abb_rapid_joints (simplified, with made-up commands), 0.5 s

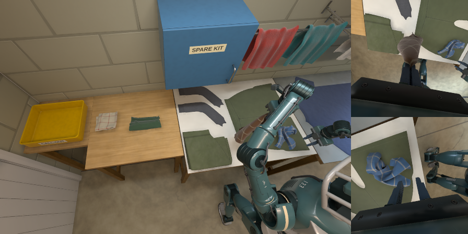R joints 107 63 -92 124 -74 91 -29, 364 -225 155, 1 10 -99, -100 0 -1, 33. L joints 142 26 -105 72 132 -114 48, 418 157 423, -1 1 -100, -1 -100 -1, 2. Torso joints 323. Base. Camera 98 661 1080, 48 -7 -87, -10 -99 2
T_ROB_R: MoveAbsJ [107.0,63.3,-92.1,123.7,-74.1,91.1,-29.1], v10, fine, tool0;
T_ROB_R: g_MoveTo 33.3;
T_ROB_L: MoveAbsJ [142.2,26.1,-104.8,72.1,132.3,-113.8,47.9], v10, fine, tool0;
T_ROB_L: g_MoveTo 2.3;
Set_torso [323.1];
Set_base [0.0,0.0,0.0];

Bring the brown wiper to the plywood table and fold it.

T_ROB_R: MoveAbsJ [101.0,67.3,-87.9,121.9,-66.0,76.7,-35.5], v100, fine, tool0;
T_ROB_L: g_MoveTo 0.0;
Set_base [-0.1,0.2,0.0];
